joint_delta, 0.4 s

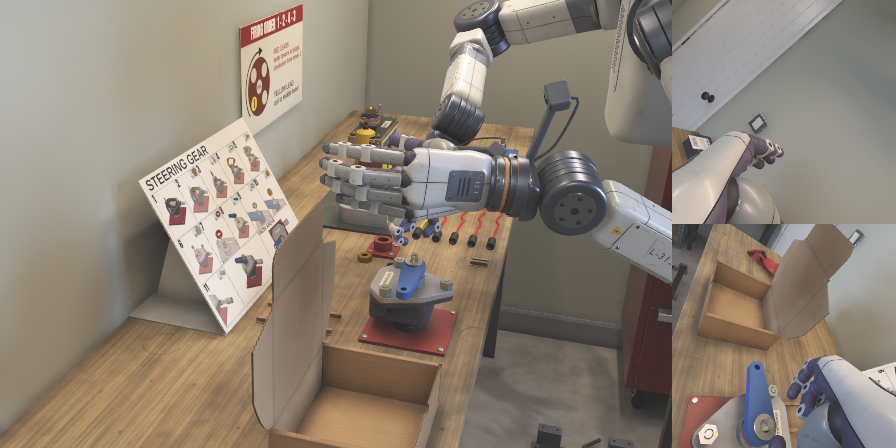R joints 72 23 -109 111 34 -44 51, 410 63 167, 1 2 -100, 50 86 3, 25, tips 17 19 107, 16 74 108, 6 44 74, -10 40 66, -22 40 58. L joints -33 18 49 135 54 -24 75, 399 467 458, 91 -40 3, -40 -91 -9, 96, tips 15 12 123, 21 -106 124, 4 -106 125, -13 -107 122, -28 -104 102. Torso joints 927. Base. Camera 199 1282 725, 25 -88 -39, -96 -29 2

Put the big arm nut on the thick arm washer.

R504499501502506498498509t502491512i498513513m500500500r500500500l501499501 B500500500
